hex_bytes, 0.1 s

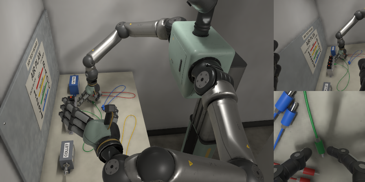R -241 1021 1144, -4 100 8, -90 0 -43, 23, tips 0 -21 145, 23 102 129, 0 19 146, -23 99 133. L -110 455 468, -42 10 90, 87 34 36, 126, tips 0 76 145, 23 -74 147, 0 -74 147, -23 -74 147. Base. Camera 1939, 3 63 78, 100 -5 0

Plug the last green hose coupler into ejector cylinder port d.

8097FD8177FE78E81BD11800800800800800800800800800800800800803803805800800800000800800800800800800800800800800800800800800800
